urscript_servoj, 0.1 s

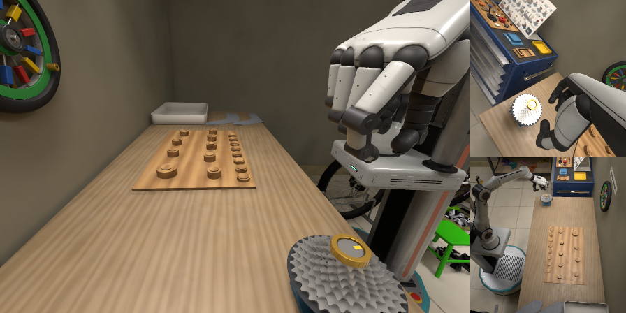R joints -61 16 88 -40 53 31, 433 562 220, 0 0 -100, 87 49 0, 29, tips 23 32 155, 24 101 156, 9 62 106, -14 57 94, -31 56 84. Torso joints 476. Base. Camera 611 808 319, 1 -92 -39, -100 -3 3
servoj([-1.0616, 0.2842, 1.5353, -0.7033, 0.9316, 0.5395])
rq_move(201)
set_thumb([0.023, 0.032, 0.155])
set_index([0.024, 0.101, 0.156])
set_middle([0.009, 0.062, 0.106])
set_ring([-0.014, 0.057, 0.094])
set_little([-0.031, 0.056, 0.084])
set_torso([0.476])
set_base([0.000, 0.000, 0.0000])

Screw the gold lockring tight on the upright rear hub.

halt
